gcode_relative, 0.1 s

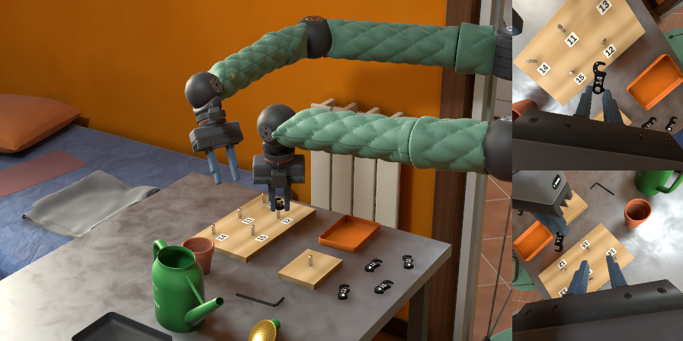R 936 -144 143, -3 57 -82, 100 6 0, 32. L 849 -40 102, -7 -16 -98, -92 39 0, 20. Camera 1500 1529 961, -32 -85 -41, -93 37 -3

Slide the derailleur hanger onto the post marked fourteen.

T1 G91 G1 X-0.3 Y3.7 Z-1.4
T2 G91 G1 X17.9 Y-9.4 Z1.2 A-0.1 B-0.1 C4.9 S0.5
